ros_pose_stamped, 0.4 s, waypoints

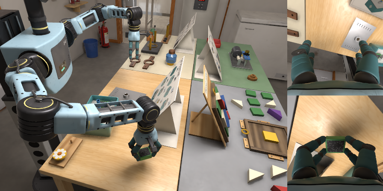R 492 -351 77, 1 0 -100, -95 -30 0, 44, tips 19 -29 130, 19 31 131, -19 30 131, -19 -30 131. L 442 254 229, 0 0 -100, 0 -100 0, 112, tips 19 66 131, 19 -66 131, -19 -66 131, -19 66 131. Base. Camera 453 -823 697, 4 81 -59, 100 -3 3
right_pose: {position: {x: 0.4917, y: -0.3508, z: 0.0767}, orientation: {x: 0.807, y: -0.590, z: 0.004, w: 0.000}}
right_gripper: {position: 0.0437}
right_thumb: {thumb_x: 0.0187, thumb_y: -0.0286, thumb_z: 0.1302}
right_index: {index_x: 0.0186, index_y: 0.0313, index_z: 0.1310}
right_middle: {middle_x: -0.0186, middle_y: 0.0304, middle_z: 0.1310}
right_ring: {ring_x: -0.0186, ring_y: -0.0296, ring_z: 0.1310}
left_pose: {position: {x: 0.4418, y: 0.2541, z: 0.2286}, orientation: {x: 1.000, y: 0.000, z: -0.002, w: 0.000}}
left_gripper: {position: 0.1117}
left_thumb: {thumb_x: 0.0186, thumb_y: 0.0661, thumb_z: 0.1310}
left_index: {index_x: 0.0186, index_y: -0.0661, index_z: 0.1310}
left_middle: {middle_x: -0.0186, middle_y: -0.0661, middle_z: 0.1310}
left_ring: {ring_x: -0.0186, ring_y: 0.0661, ring_z: 0.1310}
base: {forward: 0.0000, left: 0.0000, turn_left: 0.000}

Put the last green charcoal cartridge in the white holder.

right_pose: {position: {x: 0.3996, y: -0.2549, z: 0.1270}, orientation: {x: 0.669, y: -0.743, z: -0.006, w: -0.001}}
right_gripper: {position: 0.0291}
right_thumb: {thumb_x: 0.0187, thumb_y: -0.0096, thumb_z: 0.1246}
right_index: {index_x: 0.0186, index_y: 0.0011, index_z: 0.1211}
right_middle: {middle_x: -0.0186, middle_y: 0.0002, middle_z: 0.1210}
right_ring: {ring_x: -0.0186, ring_y: -0.0006, ring_z: 0.1212}
left_pose: {position: {x: 0.4419, y: 0.2542, z: 0.2286}, orientation: {x: 1.000, y: 0.000, z: -0.001, w: 0.001}}
base: {forward: -0.0004, left: 0.0003, turn_left: 0.000}
